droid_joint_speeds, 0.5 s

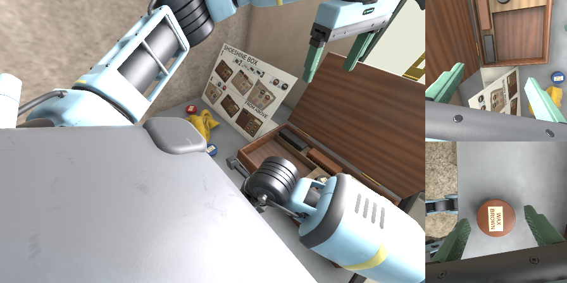R joints 104 -5 -97 100 -103 73 0, 312 156 32, -7 23 -97, 96 28 -1, 78. L joints 135 35 -80 83 -81 104 -60, 565 198 341, 13 -6 -99, -93 35 -15, 88. Torso joints 404. Base. Head 55 50. Camera 159 63 504, 37 53 -76, 82 -57 0

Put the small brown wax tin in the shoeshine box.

[-0.01, 0.00, -0.01, -0.01, -0.01, -0.01, -0.01, 0.66, 0.00, 0.00, 0.00, 0.00, 0.00, 0.00, 0.00, 0.20, 0.000, 0.000, 0.000, 0.000, 0.00, 0.00]
